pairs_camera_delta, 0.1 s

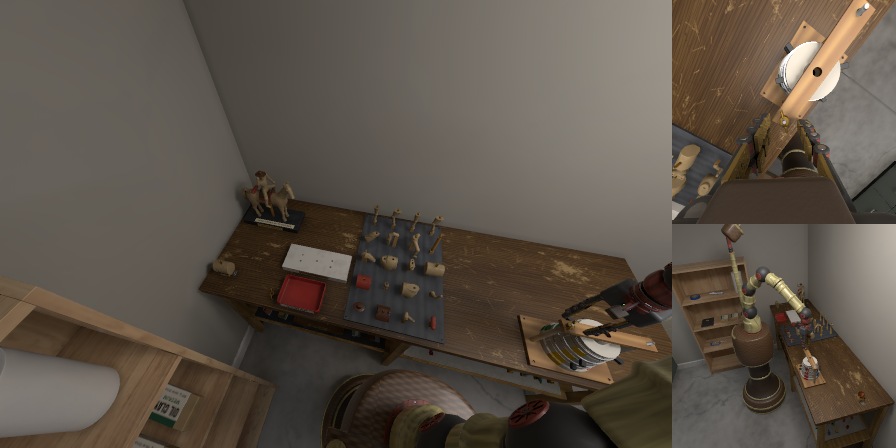R 696 275 678, 0 61 79, 38 73 -57, 43. Base. Head 16 52. Camera 1767, 0 -61 -79

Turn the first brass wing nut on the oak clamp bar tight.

position x=+0 y=+1 z=+1 rotation rx=-0.1 ry=+0.0 rz=+0.1 grip=+2 | base forward=+0 left=+0 turn_left=+0.0
